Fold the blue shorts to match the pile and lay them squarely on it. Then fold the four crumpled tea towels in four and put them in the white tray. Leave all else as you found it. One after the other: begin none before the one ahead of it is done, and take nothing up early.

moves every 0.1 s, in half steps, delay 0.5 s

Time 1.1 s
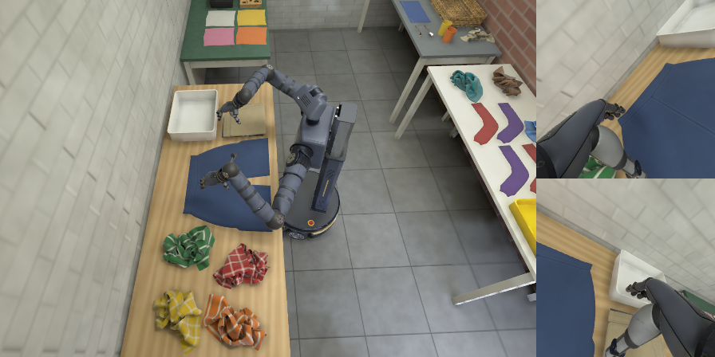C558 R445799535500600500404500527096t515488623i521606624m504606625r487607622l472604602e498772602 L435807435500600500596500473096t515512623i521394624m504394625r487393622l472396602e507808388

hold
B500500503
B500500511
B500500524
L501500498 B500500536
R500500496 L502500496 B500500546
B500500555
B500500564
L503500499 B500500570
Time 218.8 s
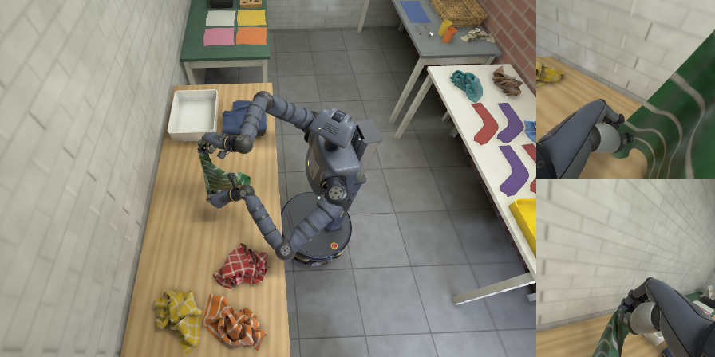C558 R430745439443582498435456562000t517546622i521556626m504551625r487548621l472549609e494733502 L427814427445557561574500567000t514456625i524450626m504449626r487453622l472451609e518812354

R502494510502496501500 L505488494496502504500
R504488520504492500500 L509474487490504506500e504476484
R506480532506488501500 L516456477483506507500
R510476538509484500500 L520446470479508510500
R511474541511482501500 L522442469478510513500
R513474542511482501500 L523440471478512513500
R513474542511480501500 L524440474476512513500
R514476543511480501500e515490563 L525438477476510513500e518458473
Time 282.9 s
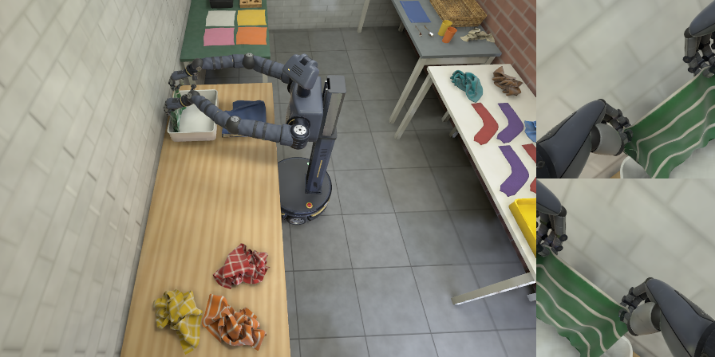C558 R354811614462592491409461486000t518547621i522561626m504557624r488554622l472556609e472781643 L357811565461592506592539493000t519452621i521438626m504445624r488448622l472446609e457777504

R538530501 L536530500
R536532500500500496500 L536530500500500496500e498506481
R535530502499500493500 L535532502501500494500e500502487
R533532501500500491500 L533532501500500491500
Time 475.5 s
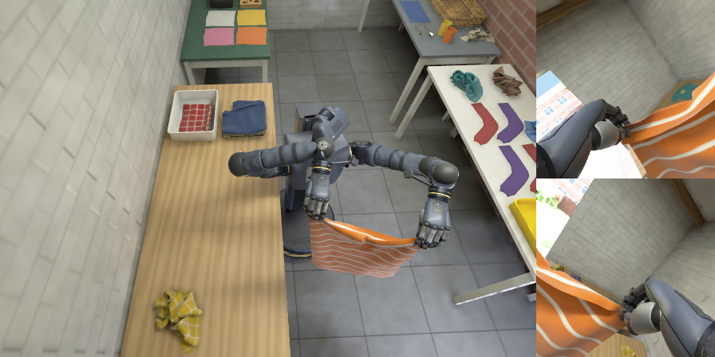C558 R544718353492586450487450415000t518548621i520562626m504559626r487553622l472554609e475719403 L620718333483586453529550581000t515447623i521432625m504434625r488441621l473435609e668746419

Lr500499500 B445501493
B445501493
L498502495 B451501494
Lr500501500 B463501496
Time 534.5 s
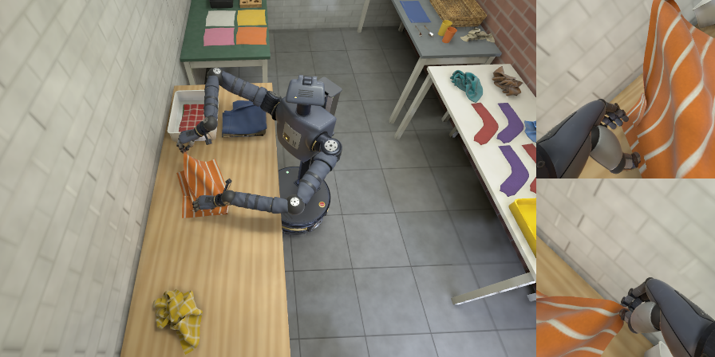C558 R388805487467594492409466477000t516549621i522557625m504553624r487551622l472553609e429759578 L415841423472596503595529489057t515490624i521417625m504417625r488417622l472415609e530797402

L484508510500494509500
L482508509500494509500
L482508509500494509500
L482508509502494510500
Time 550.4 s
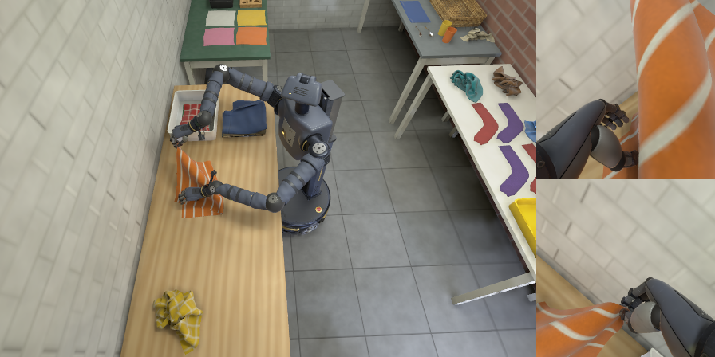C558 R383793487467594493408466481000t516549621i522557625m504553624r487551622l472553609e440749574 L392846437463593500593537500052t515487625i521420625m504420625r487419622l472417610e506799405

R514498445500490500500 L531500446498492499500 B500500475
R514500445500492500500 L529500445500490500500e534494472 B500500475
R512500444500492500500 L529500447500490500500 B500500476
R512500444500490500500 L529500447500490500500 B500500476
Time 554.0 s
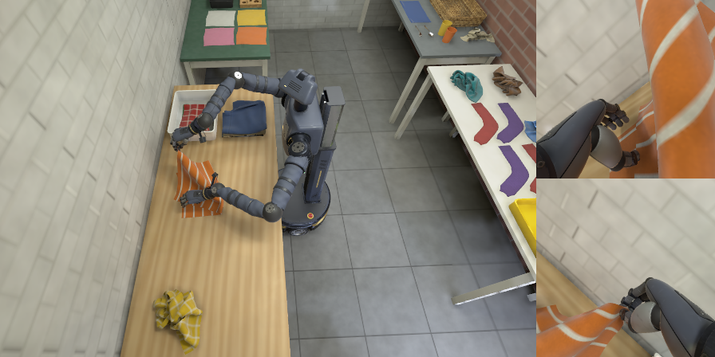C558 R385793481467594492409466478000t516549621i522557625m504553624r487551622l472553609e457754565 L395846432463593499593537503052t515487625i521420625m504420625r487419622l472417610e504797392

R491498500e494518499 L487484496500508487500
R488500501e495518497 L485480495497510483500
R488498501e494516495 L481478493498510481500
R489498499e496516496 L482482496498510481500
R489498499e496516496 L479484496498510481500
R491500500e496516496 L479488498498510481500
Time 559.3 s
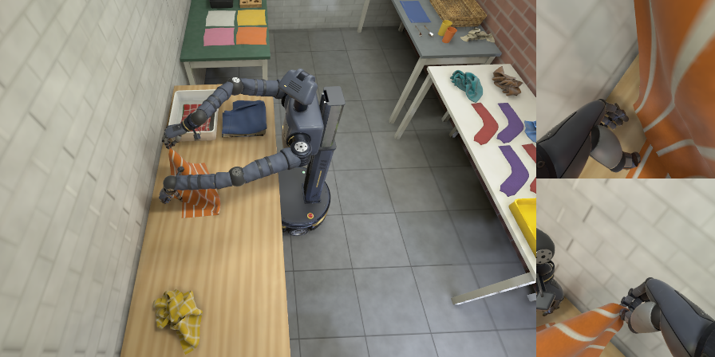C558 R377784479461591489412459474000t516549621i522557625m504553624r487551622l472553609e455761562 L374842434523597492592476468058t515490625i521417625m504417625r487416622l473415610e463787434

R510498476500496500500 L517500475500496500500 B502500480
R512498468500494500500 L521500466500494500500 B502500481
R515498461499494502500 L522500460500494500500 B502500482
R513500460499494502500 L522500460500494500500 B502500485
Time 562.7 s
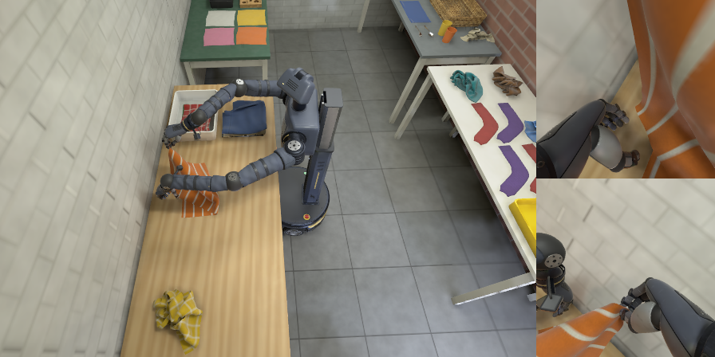C558 R377785479461591489412459474000t516549621i522557625m504553624r487551622l472553609e460762559 L368842441517598492587481455052t515487624i521420625m504420625r487419622l473417610e458788430

L497510514503512504500
L499514511503508504500
L501516507
L504518504
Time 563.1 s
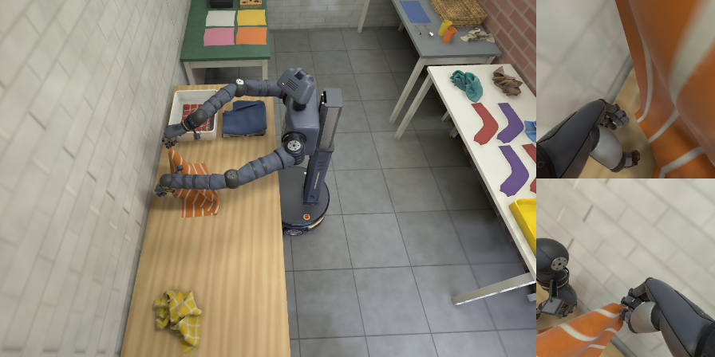C558 R377785479461591489412459474000t516549621i522557625m504553624r487551622l472553609e460762559 L365843444512599492584485447052t515487624i521420625m504420625r487419622l473417610e457789433

L504520504
L507520504
L510516503
L513510496
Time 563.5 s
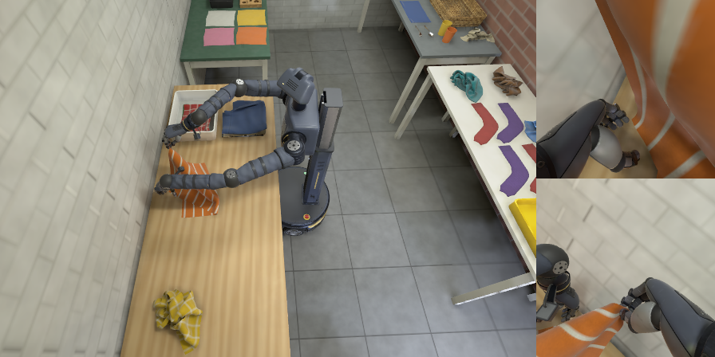C558 R377785479461591489412459474000t516549621i522557625m504553624r487551622l472553609e460762559 L365846446510599493581488442052t515487624i521420625m504420625r487419622l473417610e457792434

L517504493
L520502492
L520500492
L517500493
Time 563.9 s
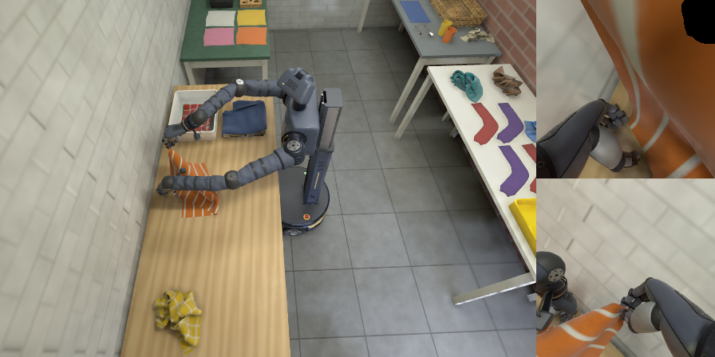C558 R377785479461591489412460474000t516549621i522557625m504553624r487551622l472553609e460762559 L366850447510599493581488442052t515487624i521420625m504420625r487419622l473417610e458794432

L513500493
L509500496
hold
hold
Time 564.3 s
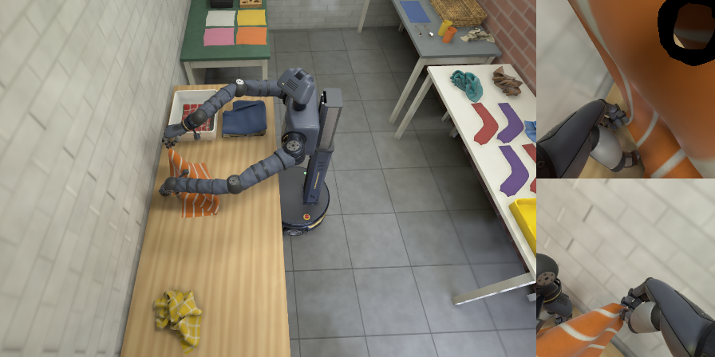C558 R377785479461591489412459474000t516549621i522557625m504553624r487551622l472553609e460762559 L369851446509599493581488442052t515487624i521420625m504420625r487419622l473417610e462794425

hold
hold
hold
R502504505 L500498500
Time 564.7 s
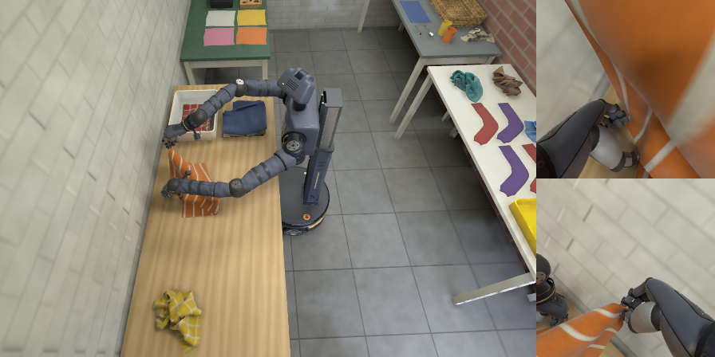C558 R377785479461591489412459474000t516549621i522557625m504553624r487551622l472553609e460762559 L372851445509599493581488442052t515487624i521420625m504420625r487419622l473417610e463795422

R504510513500502500500 L500496500
R505516525500504500500 L501492498
R507520530500506500500 L501490498
R509522531500506500500 L501490498e499486497
R510522529500504500500 L501492498e499486497
R509524531500504500500 L503492499e499498497
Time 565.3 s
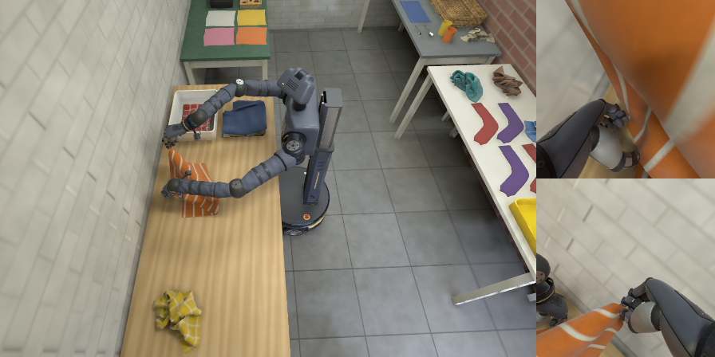C558 R377786480461591489412460475000t516549621i522557625m504553624r487551622l472553609e459762561 L372851444510599493581488442052t515487624i521420625m504420625r487419622l473417610e463794423

R507524530500506500500 L503494499e502498496
R507524530500506500500 L503494499500498500500e503494495
R508524529500504500500 L503492499502496501500e506500492
R509524531500504500500 L502492501503494504500e508502488
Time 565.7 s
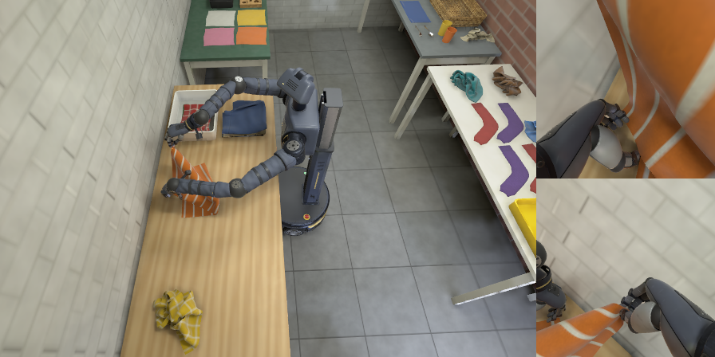C558 R379790486460591490411459478000t516549621i522557625m504553624r487551622l472553609e458763569 L372849444510599493581488442052t515487624i521420625m504420625r487419622l473417610e463792422

R509524531500504500500 L502494501503494504500e508500488
R508524529500504500500 L502494501503494504500
R508524529500504500500 L503494499503494504500
R508526529500506500500 L503494499503494504500
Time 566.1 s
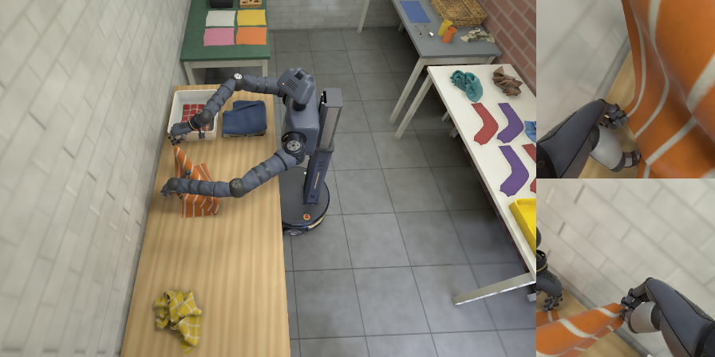C558 R380796493460591492411459481000t516549621i522557625m504553624r487551622l472553609e457765575 L372847444509599493581489443052t515487624i521420625m504420625r487419622l473417610e464792421

R508526529 L502494501503494504500
R508524529500504500500 L502494501503492504500
R507524530500506500500 L502494501502492505500
R508526529e502504523 L502494501502494505500
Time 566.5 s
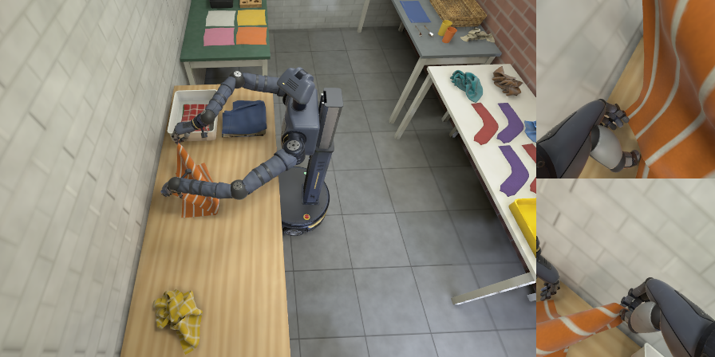C558 R382801500459591493410458484000t516549621i522557625m504553624r487551622l472553609e456766582 L373846444507600496584492447052t515487624i521420625m504420625r487419622l473417610e466792418

R509526527500504500500 L502494501503494504500
R508524529500504500500 L502494501503494504500
R508526529500504500500 L501494503503494504500
R506522523500504500500 L501496503
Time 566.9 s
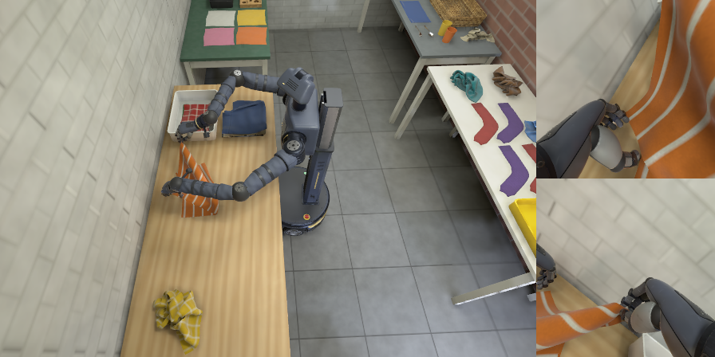C558 R383806506459591494410458488000t516549621i522557625m504553624r487551622l472553609e456769588 L373845444504600498587496451052t515487624i521420625m504420625r487419622l473417610e468792415

R504514515500504500500 L502496501501496503500
R503508508
hold
hold
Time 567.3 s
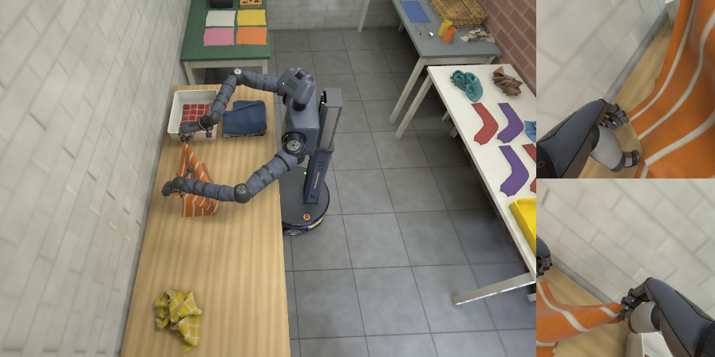C558 R385811511459591495410458490000t516549621i522557625m504553624r487551622l472553609e456771593 L373844444501600499589499455052t515487624i521420625m504420625r487419622l473417610e470792413

hold
hold
hold
hold
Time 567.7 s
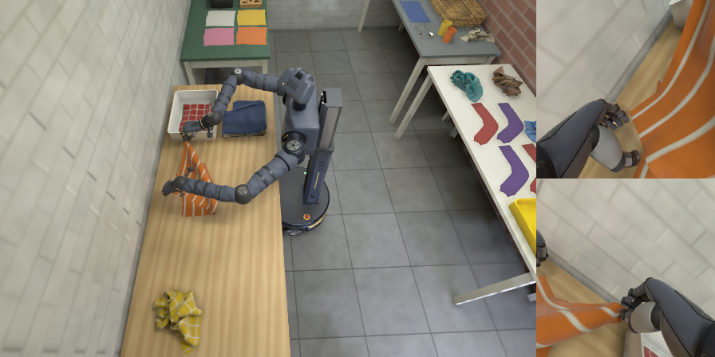C558 R386814514458591496410458492000t516549621i522557625m504553624r487551622l472553609e456772594 L373843445500600500590500457052t515487624i521420625m504420625r487419622l473417610e471791412

hold
hold
L496500504t500495500i500505500m500505500r500505500l500504500
L490500511l500508500
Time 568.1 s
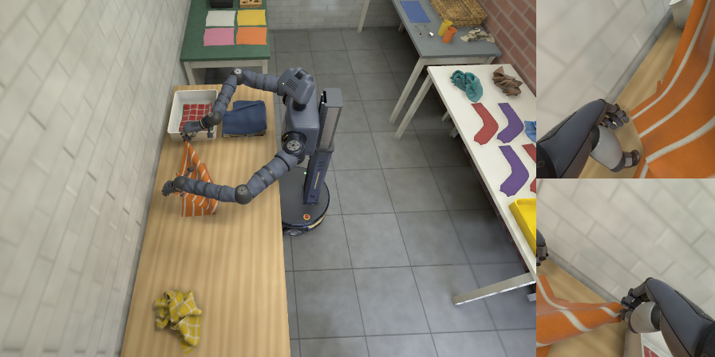C558 R386814514458591496410458492000t516549621i522557625m504553624r487551622l472553609e456772594 L373843445500600500590500457052t515487624i521420625m504420625r487419622l473417610e471791412

L487500518t500495500i500505500r500505500l500503500
L484500523t500496500i500505500m500505500r500505500l500503500
L481500524499500497500t500496500l500503500
L481500524i500502500m500501500
L481502524t500488498i500507499m500503500
L482504522t500498500i500502500m500501500
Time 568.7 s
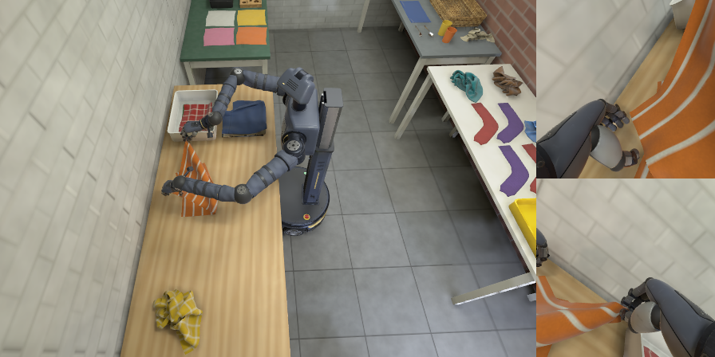C558 R386814514458591496410458492000t516549621i522557625m504553624r487551622l472553609e456772594 L372844446500600500590500457044t515483624i521424625m504424625r487423622l473422610e469792415

L482504522t500501500i500499500m500501500
L482506522m500499500
L482510522
L483514521498500499500
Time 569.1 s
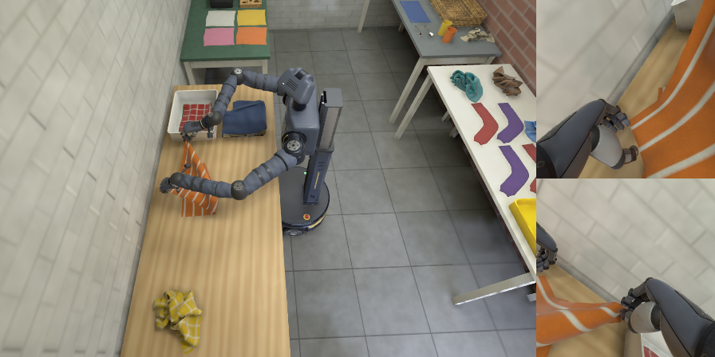C558 R386814514458591496410458492000t516549621i522557625m504553624r487551622l472553609e456772594 L367844452502600500590499457034t515477624i521429625m504428625r487428622l473426610e464792420

L489520513
L496524507
L499522502e498504504
L500516500
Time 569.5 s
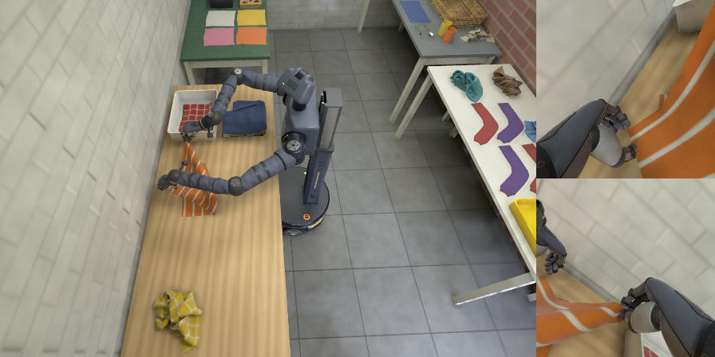C558 R386814514458591496410458492000t516549621i522557625m504553624r487551622l472553609e456772594 L364845456502600500590499457034t515477624i521428625m504428625r487428622l473426610e461793426

L501508498
hold
hold
hold
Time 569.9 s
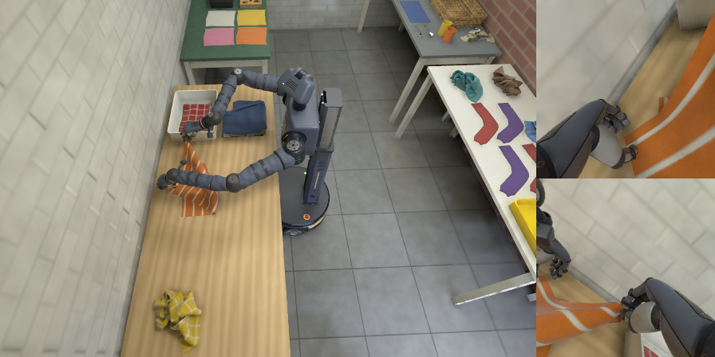C558 R386814514458591496410458492000t516549621i522557625m504553624r487551622l472553609e456772594 L362850458502600499590498457035t515478624i521428625m504428625r487428622l473426610e459794430

hold
L500502500
L500504500
hold
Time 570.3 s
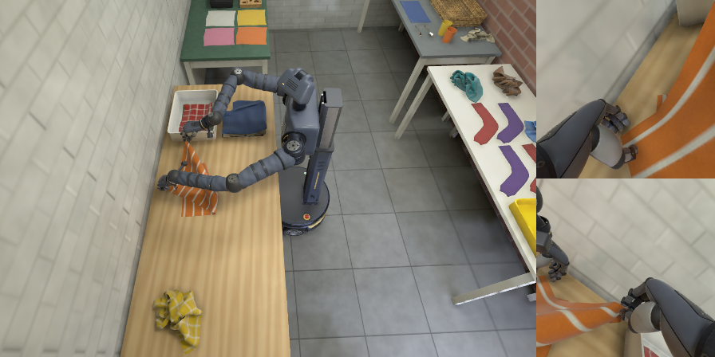C558 R386814514458591496410458492000t516549621i522557625m504553624r487551622l472553609e456772594 L362851458502600499590498457035t515478624i521428625m504428625r487428622l473426610e459795430

L502502501
L502502501
L500504500
hold
L500504500t500498500i500501500r500506500l500505500
Lt500491498i500504499m500502499
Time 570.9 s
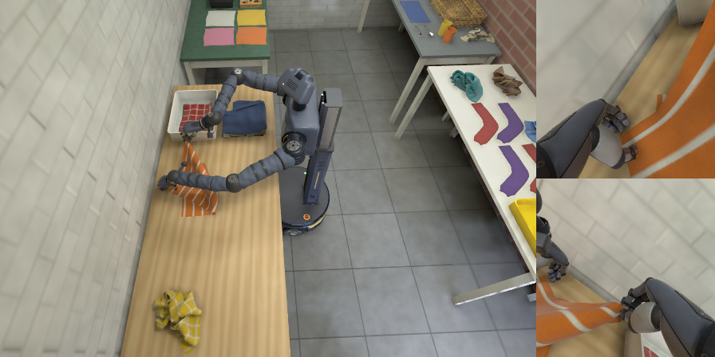C558 R386814514458591496410458492000t516549621i522557625m504553624r487551622l472553609e456772594 L362852458502600499590498457035t515478624i521428625m504428625r487428622l473426610e459795430

L500506500t501483496i500508498m500504499
Lt502479495i499511498m500506499l500502499
Lt501485496r500501500l500502499
L503504499t501487496i499509498m500506499r500503500l500503500
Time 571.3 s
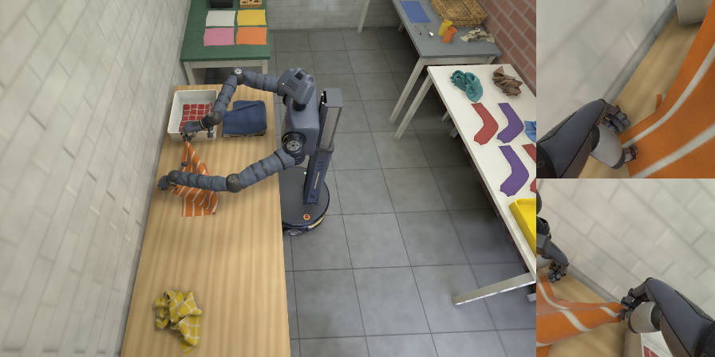C558 R386814514458591496410458492000t516549621i522557625m504553624r487551622l472553609e456772594 L362852458502600499590498457034t515478624i521429625m504428625r487429622l473427610e459795430

L503504499t500498500i500504500m500504500r500504500l500504500
L501504498t499505503i500500501r500504500l500504500
L500504500t499508503m500501501r500504500l500504500
L500506500t499508503i501498501r500504500l500504500
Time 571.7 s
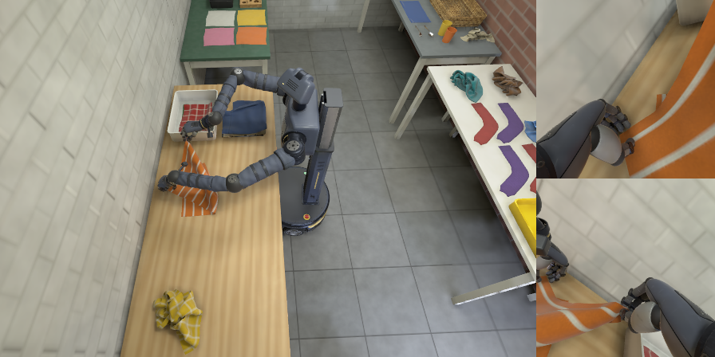C558 R386814514458591496410458492000t516549621i522557625m504553624r487551622l472553609e456772594 L362853458502600499590498457010t517460620i521437623m504432624r487434622l473431609e459795430

Li501497501m500500501r500502500l500502500
Lt499506502i501496501r500499500l500499500
Lt499507503i500495502m500497502r501500500l499500500
Lt500500501i500499501m500499501r500501500l500501500
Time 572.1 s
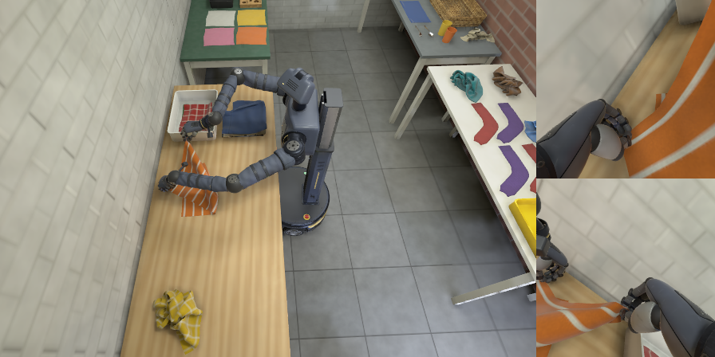C558 R386814514458591496410458492000t516549621i522557625m504553624r487551622l472553609e456772594 L362853458502600499590498457003t516457620i520442623m504437623r487438622l473436609e459796430

Lt501492498i500504500m500501500
Lt501487496i500507498m500503499l500502500
Lt501488496i499507498m500504499r500502500
Lt501492497i499506498m500504499l500502500
